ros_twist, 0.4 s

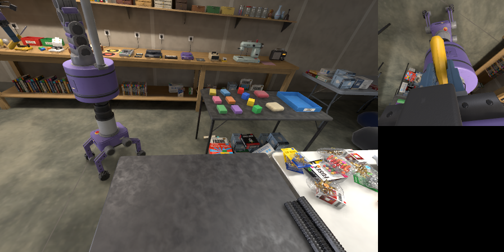R 346 -2 510, -22 0 -98, 0 -100 0, 24. Base. Camera 410 1396 725, -61 -52 -60, -69 72 8

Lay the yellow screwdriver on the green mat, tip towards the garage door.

twist: {linear: {x: 0.000, y: -0.001, z: 0.000}, angular: {x: 0.00, y: 0.00, z: 0.00}}
gripper: {position: 0.000}
cmd_vel: {linear: {x: 0.289, y: 0.117}, angular: {z: 0.089}}
